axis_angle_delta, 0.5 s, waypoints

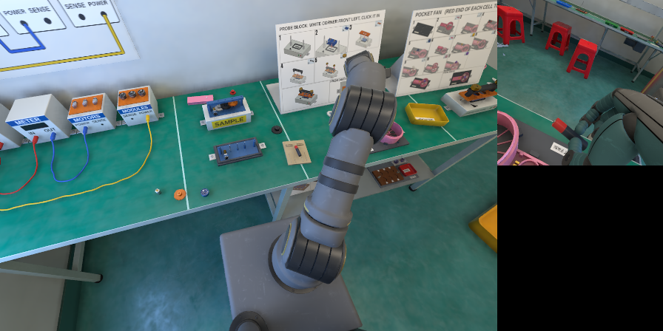R 360 -364 90, 0 -40 -91, -100 4 -2, 2, tips 14 28 90, 16 46 92, 5 38 54. Base. Camera 9 143 601, 52 -13 -84, -23 -97 0

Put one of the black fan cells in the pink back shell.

position: -0.1 -0.1 0.0; gripper: 0.0; thumb: 0.1 0.4 -0.2; index: 0.1 -0.3 -0.3; middle: 0.0 0.0 0.1
base: 2.0 2.0 2.1
